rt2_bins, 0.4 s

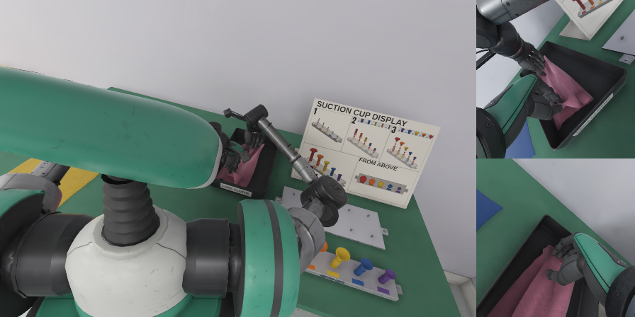R 631 -251 22, -10 4 -99, 94 -32 -11, 32, tips 15 22 125, 21 68 125, 4 70 125, -12 72 121, -28 74 109. L 470 -178 51, 1 0 -100, -80 60 -1, 0, tips 14 -37 125, 22 -50 126, 4 -52 128, -12 -47 122, -28 -49 110. Base. Camera -104 -114 619, 74 -10 -67, -3 -99 11

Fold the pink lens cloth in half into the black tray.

0 128 128 128 128 128 128 151 128 128 128 128 129 129 128 129 128 128 128 128 128 128 128 127 128 121 128 128 128 255 128 128 128 128 128 128 128 128 128 128 128 128 128 128 128 128 128 128
